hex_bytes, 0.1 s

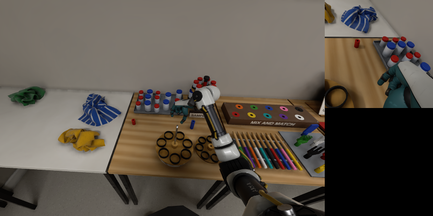R 89 527 490, -19 96 -19, -70 0 72, 34, tips 15 13 124, 15 80 125, 7 43 74, -10 40 66, -22 39 59. Base. Head -20 39. Camera 642, 1 68 73, 100 -2 0

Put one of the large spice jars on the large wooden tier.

7418CA7E67EA78189CA61800800800800800800800800800800800800800800800800800800800800
